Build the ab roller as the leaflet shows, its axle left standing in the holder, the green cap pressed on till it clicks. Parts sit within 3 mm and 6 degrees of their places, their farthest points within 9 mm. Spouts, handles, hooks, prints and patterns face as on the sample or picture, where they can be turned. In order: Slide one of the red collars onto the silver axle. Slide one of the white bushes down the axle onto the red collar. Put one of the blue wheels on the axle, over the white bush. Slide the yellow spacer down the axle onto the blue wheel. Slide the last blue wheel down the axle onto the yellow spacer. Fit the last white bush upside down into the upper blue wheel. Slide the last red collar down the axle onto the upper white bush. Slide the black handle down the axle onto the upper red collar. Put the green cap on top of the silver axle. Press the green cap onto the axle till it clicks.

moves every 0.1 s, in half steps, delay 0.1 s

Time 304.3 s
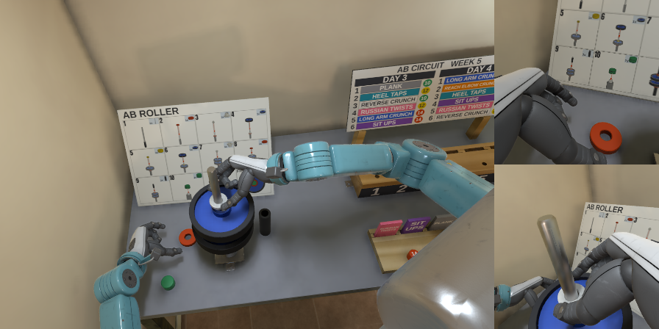C551 R476653353433562459447500585024t515520625i515574625m506544574e587652370 L436704354555573541560500420052t515499624i515408625m506457574e448672247

R500504500t500503499i500498500
Rt500511497i501489497m500500499
R500502500t500503500i500496500m500500501
R500502500t501508498i501491498m500500499
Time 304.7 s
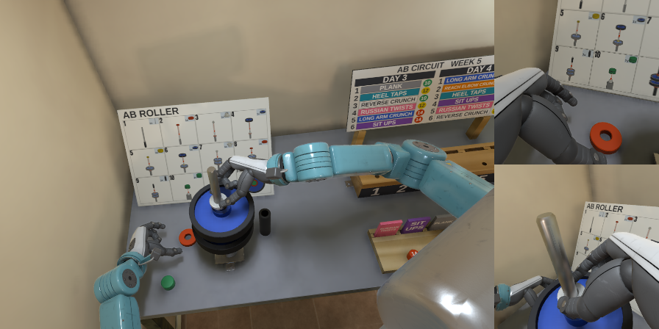C551 R476654353433562458447500585010t516529623i516565624m506544573e587652369 L436704354555573541560500420052t515499624i515408625m506457574e448672247

R500504500t500506499m500500498
R500508500t500503499i500497499m500500497
R500520500t500503499i500496499m500500497
R500532500t499504499i500496499e508510499
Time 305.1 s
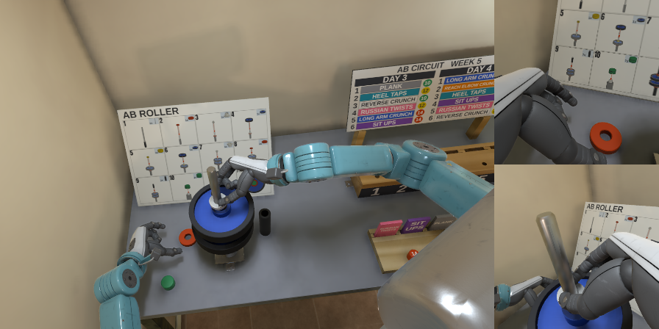C551 R476654353432561459447499585006t517531623i517561624m506544571e587653369 L436704354555573541560500420052t515499624i515408625m506457574e448671247

R502546501t499506499i500495499m500500498
R502558501t498507498i500494499m500500498
R499570502t497508498
R497580500t496509498i499494499m500500498
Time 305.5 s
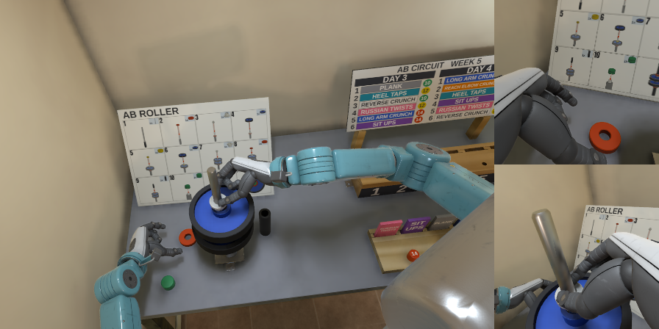C551 R476655353430559459447496585005t521532623i518559623m506544569e589654369 L436704354554573541560500420052t515499624i515408625m506457574e448671247

R495504504500500500500t496510497i499493498
hold
Rt496512496i499490497m500500499
R500508500t498513496i501488496
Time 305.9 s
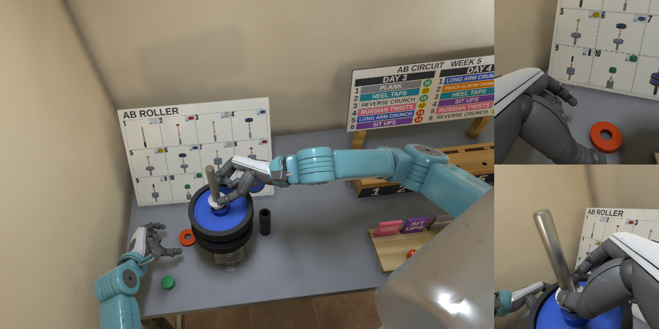C551 R475654354429557459447495585005t520532623i517560624m506544567e589656369 L436705355555573541560500420052t515499624i515408625m506457574e448672247

Rt498515496i501487496m500500499
Rt499516495i502486495m500500499
R499508502t499517494i502485495m500501498
R500504500t499518494i503483494 L500502500
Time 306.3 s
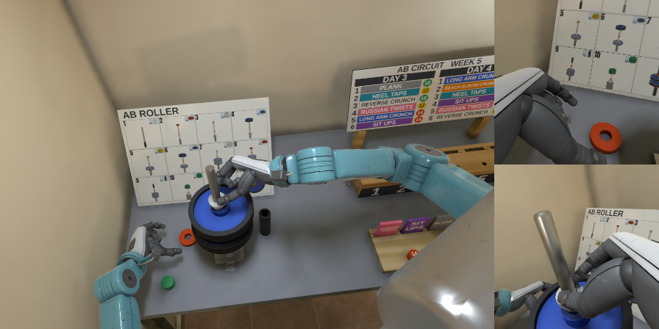C551 R476654354429558459447495585004t519533624i516560624m506544566e589655369 L436704354555573541560500420052t515499624i515408625m506457574e448672247

Rt499519493i503482493
Rt499517494i502485494m500500499
Rt498512496i501490497m500500498
Rt498508498i501494499
R500514500500500497500t498506499i501496500
R498526499498500496500t498503499i500498499
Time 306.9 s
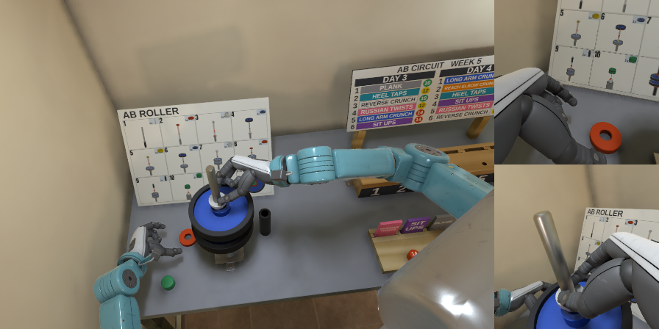C551 R476654354429558459447495585005t518532624i516560624m506545563e589655369 L436704354555573541560500420052t515499624i515408625m506457574e448672247

R498538499497500493500t498502499i500499499m500500501e504506498
R500548500t496502499i499501500m500499503
R500560500498502489500t496501500i499502501m500499504
R498570499498502486500t496505499i499499500m500499504
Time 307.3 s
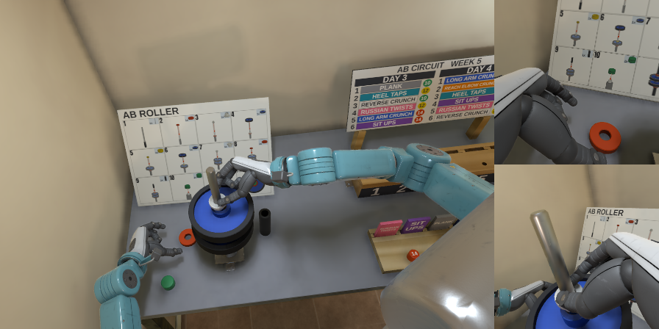C551 R476654354429557459447495585006t520531624i517559623m506544564e590655369 L436704354555573541560500420052t515499624i515408625m506457574e448671247

R497580498495502482500t495510498i499494499m500500501
R495504504500500500500t495513497i499491498m500501498
Rm500500497
Rt496512496m500500497
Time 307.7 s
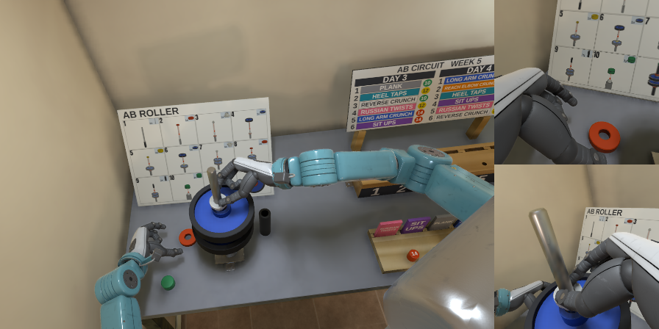C551 R477654354429557459447495585005t521532624i518559624m506544567e590656369 L436704354555573541560500420052t515499624i515408625m506457574e449672247

Ri501490497m500501498
hold
hold
Rt497507498i500495498m500500499
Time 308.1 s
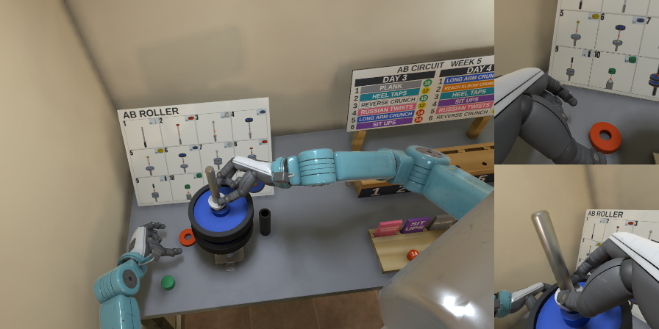C551 R476654354428556459447494585005t520532624i516559624m506545563e590656369 L436704354555573541560500420052t515499624i515408625m506457574e448672247

Rt497504499i500497499 L500502500
R499516502498500496500t497503500i500499500m500499501
R499528502499500494500t497502499m500499503
R500540500499500492500t496501500i499500501m500499504
R500552500498502489500i499501501m500500505e502506497
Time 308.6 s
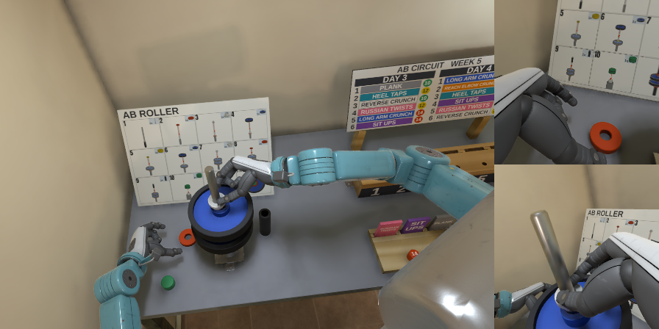C551 R476654354428556459447494585005t520532624i517559624m506544565e590656368 L436704354555573541560500420052t515499624i515408625m506457574e448671247

R497564500498502486500t495501500i498503501m500500504
R497578500497500483500m500500504
R497590500495500482500t494500500
R494504505500500500500m500500502
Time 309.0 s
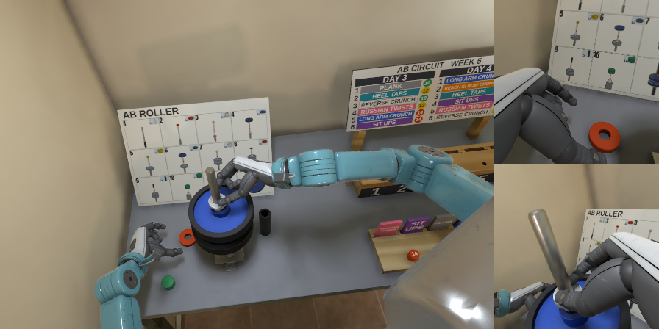C551 R477655354428556459447494584005t522531624i519559624m506544570e591656369 L437704354554573541560500420052t515499624i515408625m506457574e449671247

Rm500500502
hold
hold
hold
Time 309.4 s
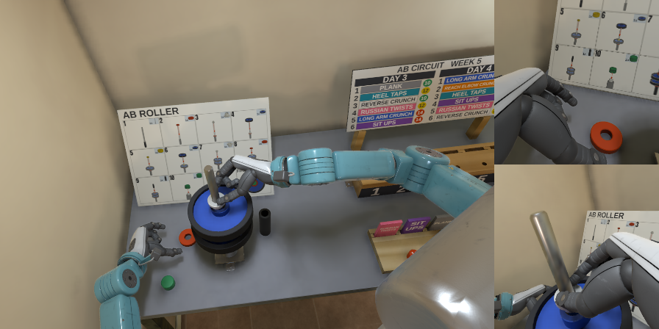C551 R476654354428556459447493584007t519531625i516561625m506544572e590657369 L436704354555573541560500420052t515499624i515408625m506457574e448671247

R499508502499500494500i499501500
R500506500499502492500t496495500i499507500m500500501
R501506498499502492500t496486500i499515501m500500502e497484505
R498504499499500492500t497481500i500520501
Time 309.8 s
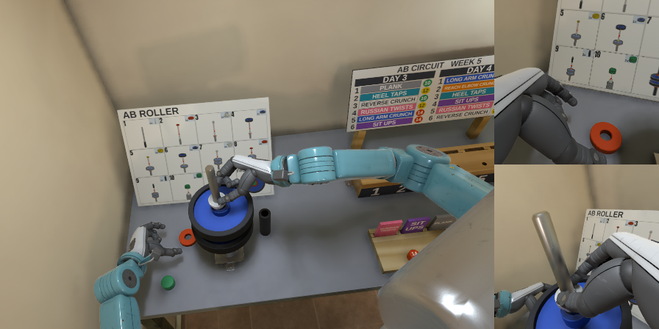C551 R476654354429557459447495585007t518531624i516562625m506544572e590655369 L436704354555573541560500420052t515499624i515408625m506457574e448671247

R499502502499500492500t496482500i500516500
R498502499499500492500t497487499
R501500498497502493500t499496500
R501498498499502494500
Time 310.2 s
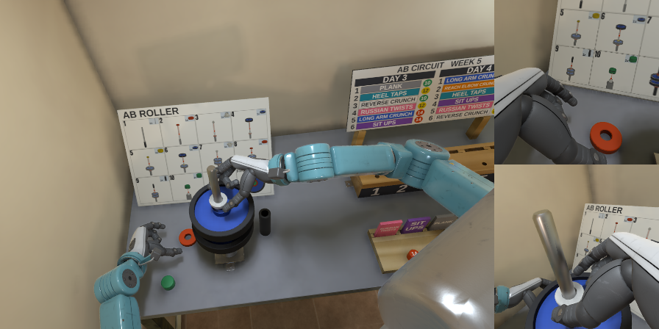C551 R476654354432561458447499585036t515511624i515581625m506544574e588652370 L436704354555573541560500420052t515499624i515408625m506457574e449671247

hold
R501502498t500501500
R501514498498500499500
R501524498
